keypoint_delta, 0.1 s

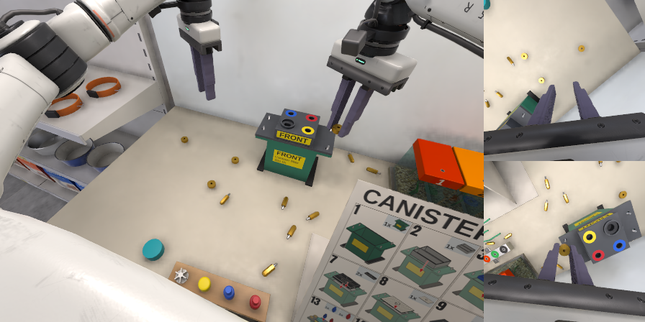R 220 300 368, 0 100 0, -52 0 86, 22. L -96 296 516, 0 100 0, -53 0 85, 39. Base. Head 23 49. Camera 510, 0 75 66, 100 0 0

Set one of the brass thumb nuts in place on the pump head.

R503525504489500519511500480 L500500500 B500500500
